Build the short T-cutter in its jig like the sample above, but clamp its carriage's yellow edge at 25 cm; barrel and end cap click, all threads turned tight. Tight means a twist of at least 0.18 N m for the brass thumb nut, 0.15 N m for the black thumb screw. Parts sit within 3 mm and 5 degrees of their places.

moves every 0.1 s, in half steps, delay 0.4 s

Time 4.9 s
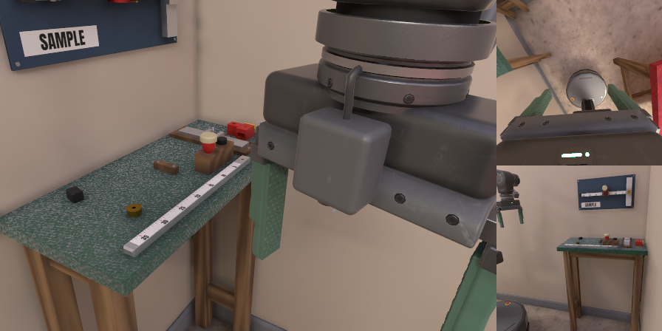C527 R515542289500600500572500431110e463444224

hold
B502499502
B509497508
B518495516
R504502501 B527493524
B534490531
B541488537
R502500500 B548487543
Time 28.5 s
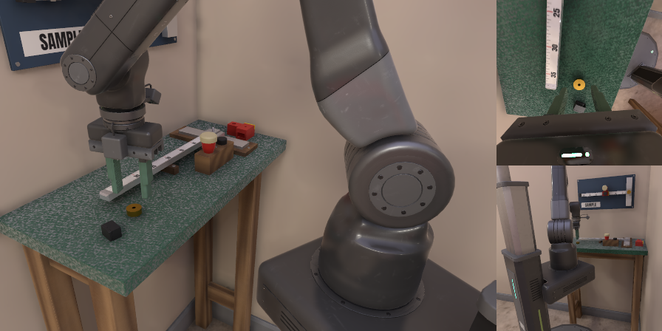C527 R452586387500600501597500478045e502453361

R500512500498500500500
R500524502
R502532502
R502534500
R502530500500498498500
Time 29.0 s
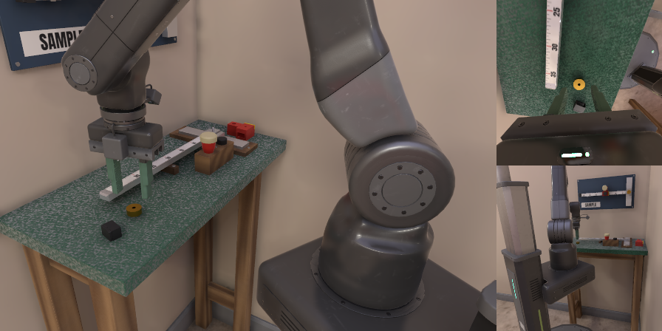C527 R452586387499600501598501478045e501453361

R502522500
R502512500
R502504500
hold
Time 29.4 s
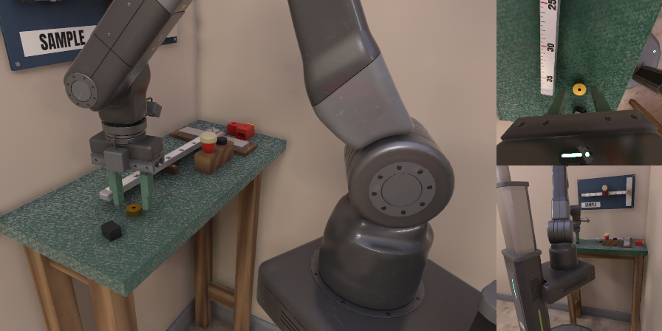C527 R452593388500600500598500478045e496457363

hold
R502498500500502502470
hold
R504500501500500500500
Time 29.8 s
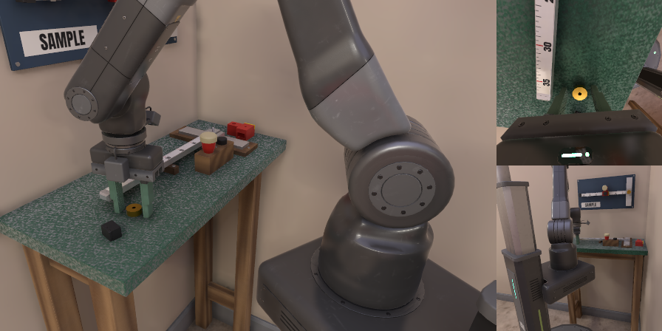C527 R452596388501600500598499479045e493458363

hold
hold
hold
R502498498
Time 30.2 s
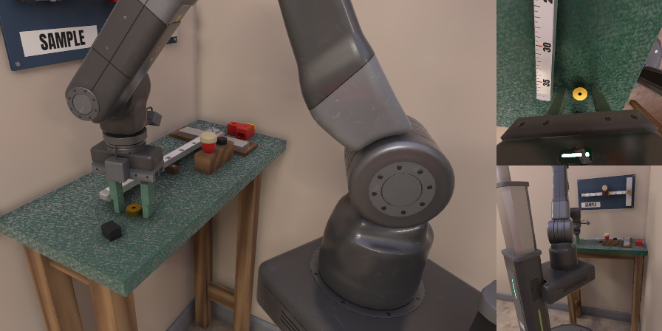C527 R452596388500600500598500478041e493458363

hold
R502498500
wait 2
R502490500
R502478500500498500500
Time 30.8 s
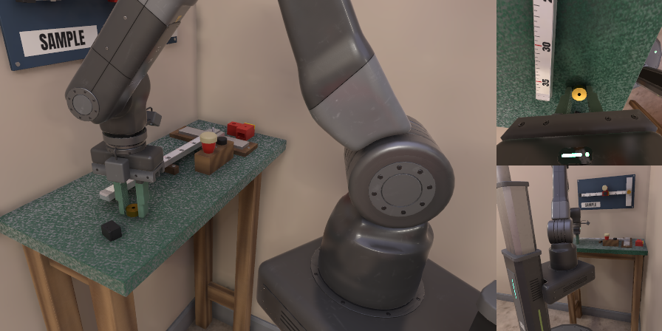C527 R452596388500600500598500478026e493458363

R503458507500492500500
R506440513500484500500
R514428530500468500500
R517420545500448500500
R523416562500428500500
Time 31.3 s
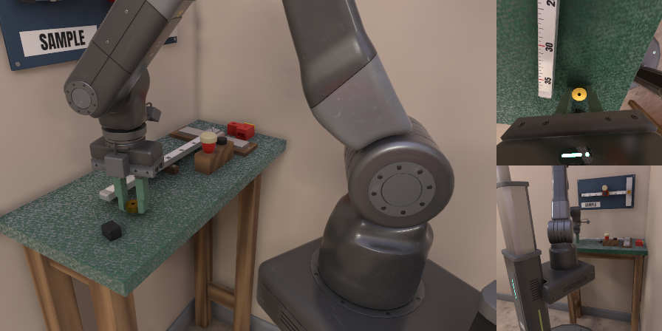C527 R452593388501600500598499480026e494457363

R527420575500414500500
R528436579500408500500
R528456579500406498500
R528480581502404498500
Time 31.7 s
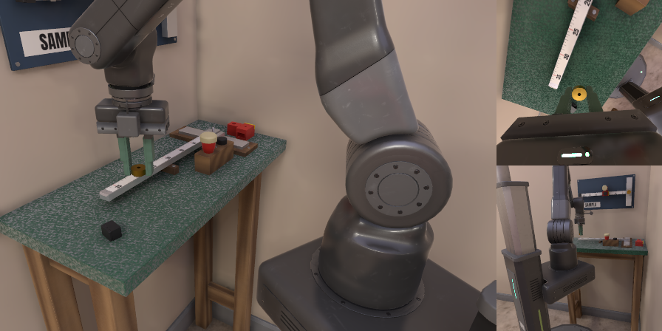C527 R454577396500600500599500511026e507451364

R528502581502404500500
R528518579500406500500
R528526579500406500500
R528528581502406500500
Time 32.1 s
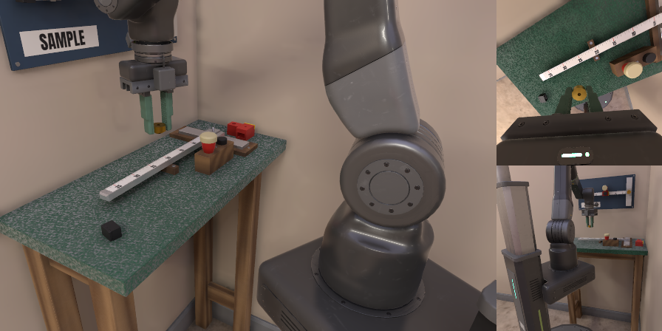C527 R460564413500600500568500573026e517448367

R528526579502406500500
R526526579502404500500
R528526579502404500500
R528526579502406500500
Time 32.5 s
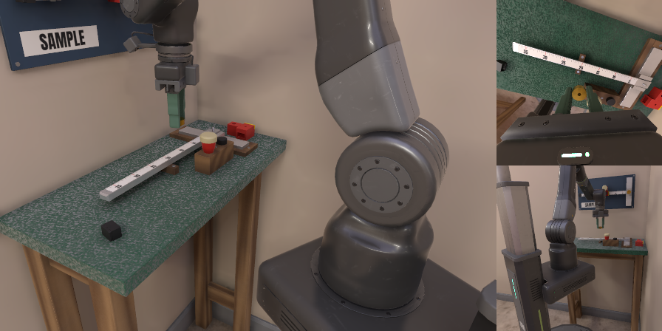C527 R466569432500600499502501600026e514451377

R529526577500406500500
R529526577500406500500
R527524577502408500500
R524522568502416500500
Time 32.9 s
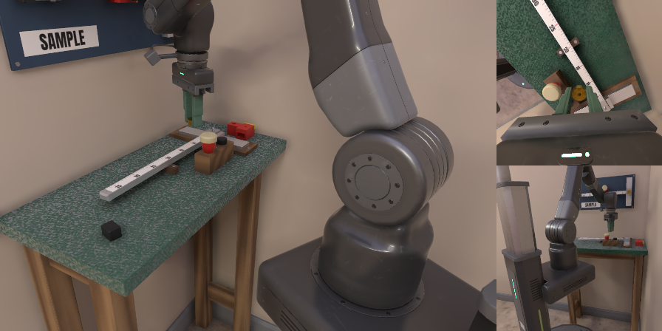C527 R472575450500600500435500576026e511456388

R521518558500428500500
R516512541500448500500
R510508524502468500500
R505502509502486500500
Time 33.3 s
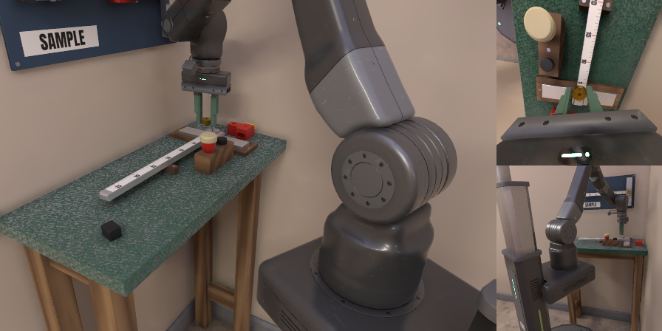C527 R478581467500600500401500516026e509462401

hold
hold
hold
hold
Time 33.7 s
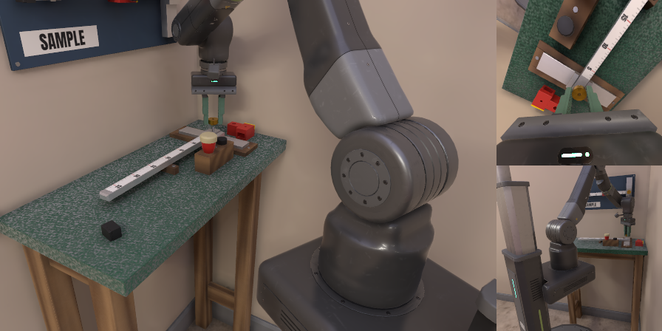C527 R481584475500600500402500482026e509467408

hold
R501500496
hold
R500498498
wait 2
R500500498
R500504498500498502500
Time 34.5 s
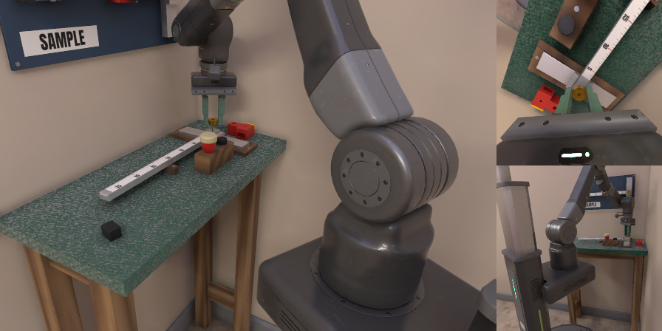C527 R481584475500600500402500482026e509467408

R500506498
R502506498
R502506498
R502508498
R500508498
R500506500
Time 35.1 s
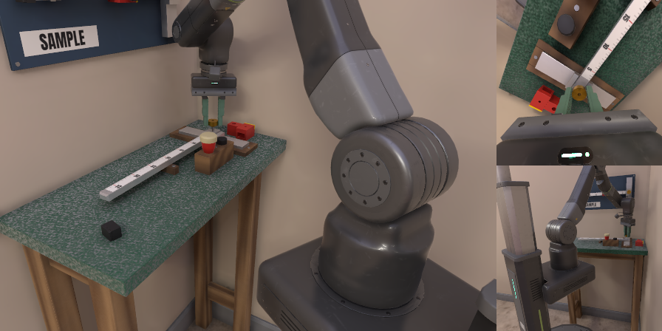C527 R481585475499600500402499481026e509467409

R500504500
hold
hold
R500498498500550500500
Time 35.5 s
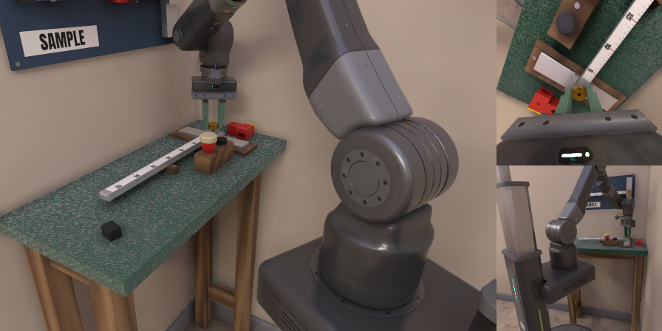C527 R481587475499600500402499481026e508468410

R502498498500598498500
R502498498500610498500
R502498498500612498500
R502498498500612500500
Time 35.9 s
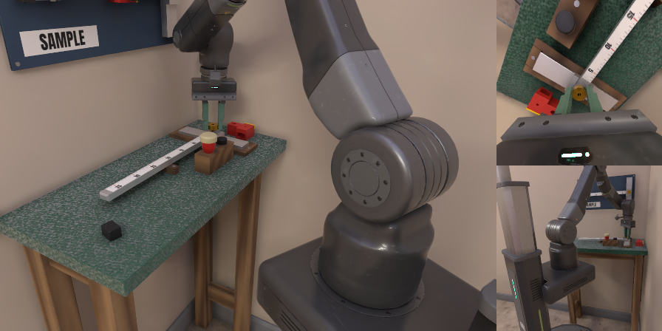C527 R481587475499600500402499481026e508468410

R500498498500612500500
R502498498498614500500
R502498498500614500500
R502498498500612500500
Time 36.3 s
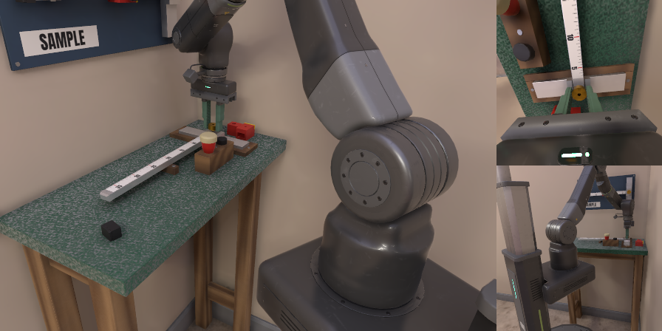C527 R481588475500600500418500557026e508468410

R502498498500612500500
R502498498500614500500
R502498498500614500500
R502498498500612500500
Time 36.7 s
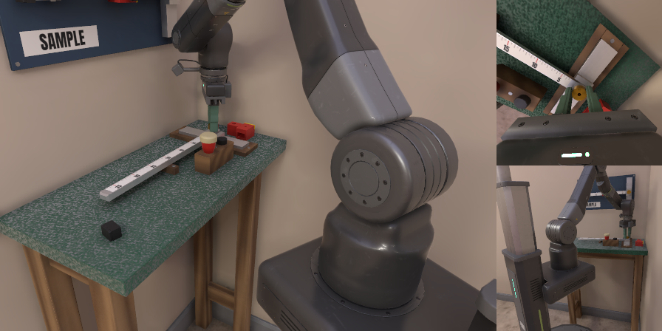C527 R481588475500600500490500600026e508468410

R502498498500612500500
R502498498500612500500
R502498498500614500500
R500498498500614500500
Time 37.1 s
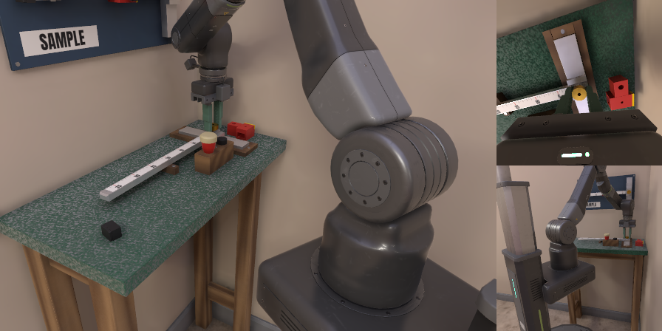C527 R481588475501600500570499572026e507468410

R500498498500612500500
R500498498500612500500
R500498498500614500500
R500498498500614500500
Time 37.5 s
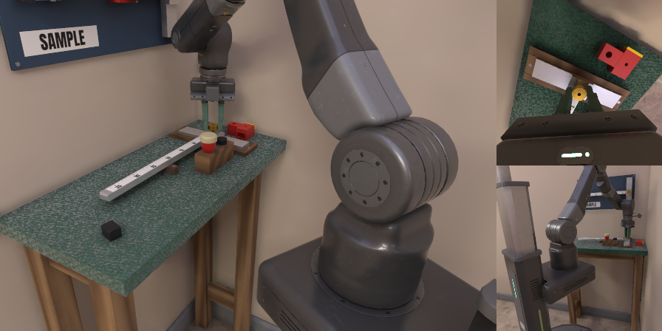C527 R481588475501600500600499493026e507469410

R500498498500612500500
R500498498500612500500
R500498498500612498500
R500498498500612498500
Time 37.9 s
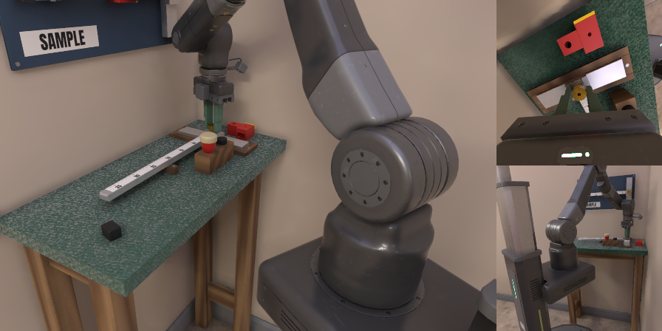C527 R481588475500600499559499419026e507469410

R500498498500606500500
R502498498502566500500
R502498498502522500500
hold
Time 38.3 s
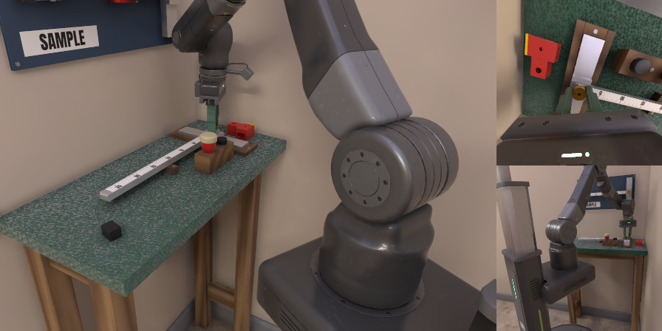C527 R481588475500600499477499403026e507469410

hold
R500498500500500500510
hold
hold
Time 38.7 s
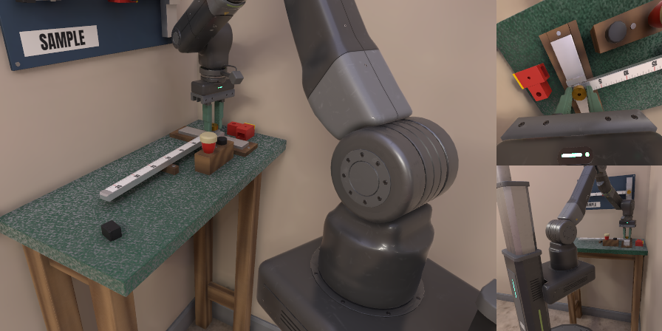C527 R481588475500600500433500426026e508468410

hold
hold
hold
R502500498500474500500
R502500498500426500500
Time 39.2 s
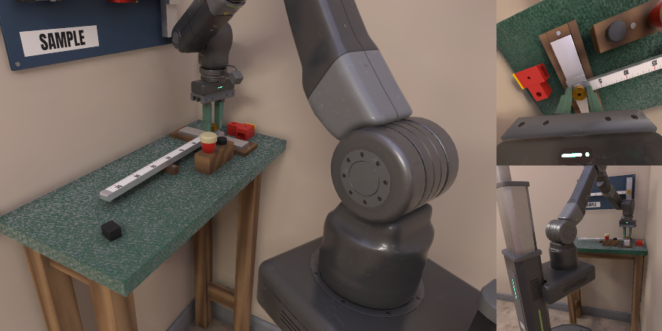C527 R481588475500600500433500426035e507469410

R500498498500394500500
R500498498500384500500
R502498498500384500500
R502500498500384500500
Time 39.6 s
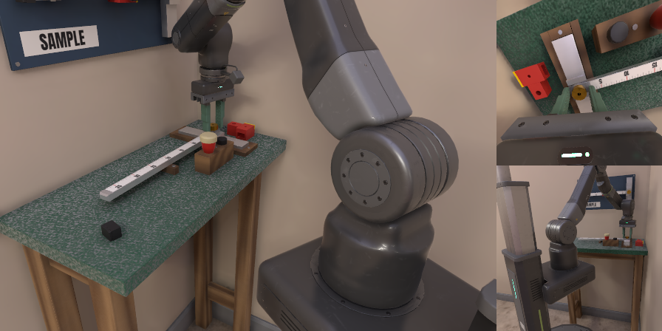C527 R481588475500600500439500421036e507469410

R500498498500382500500
R500498498500382500500
R502498498500384500500
R502500498500384500500
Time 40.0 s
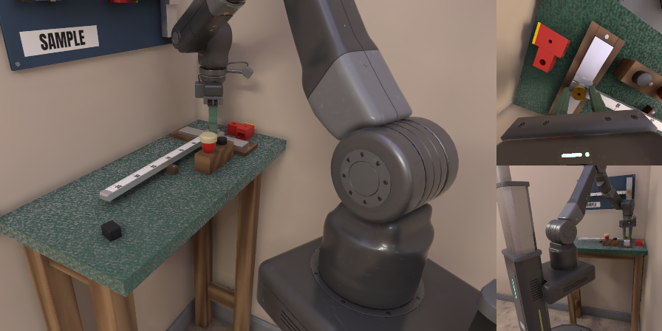C527 R481588475500600500519500402036e507469410

R500498498500384500500
R500498498498384500500
R500498500500384500500
R502500500500382500500
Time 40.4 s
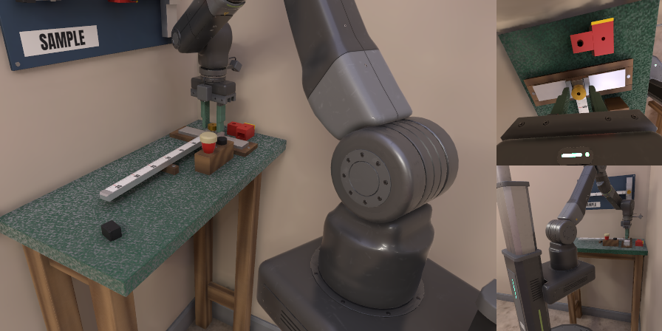C527 R481588475500600500589500454036e507468410

R502498498500382500500
R500498498500384500500
R500498498500384500500
R500500498500384500500
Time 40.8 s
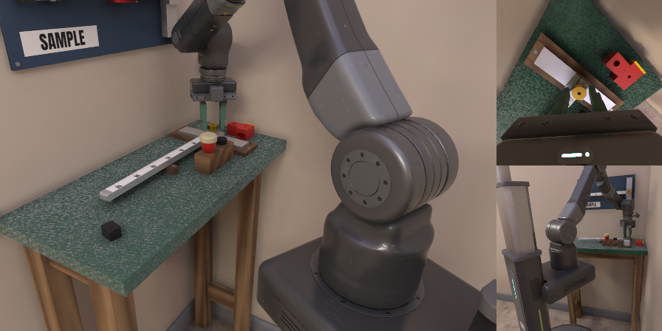C527 R481588475500600500591500541036e507469410

R502500498500384500500
R502498498500384500500
R500498498502382500500
R500498500502382500500
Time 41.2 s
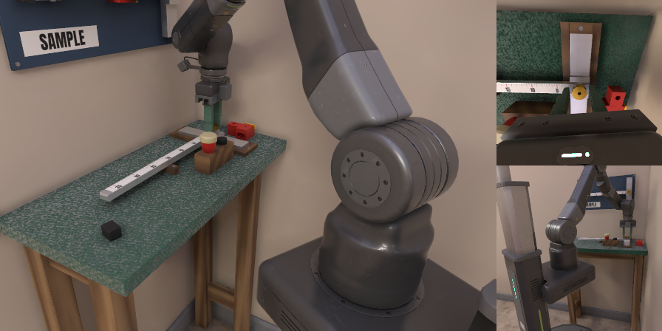C527 R481588475500600500525500597036e508469410

R500498498500384500500
R502498498500384500500
R502498498500384500500
R500498498500384500500
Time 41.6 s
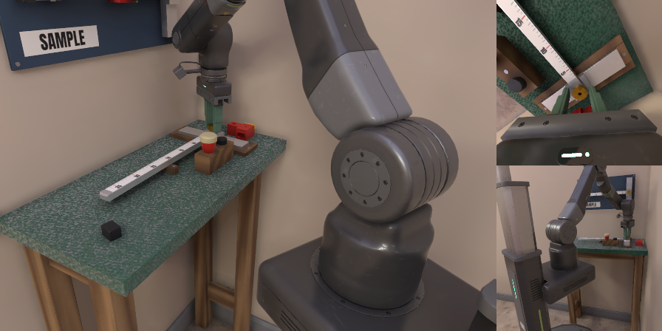C527 R481588475500600500440500580036e508468410

R500500498500410500479
R500500498500458500500
R500498500500490500500
hold
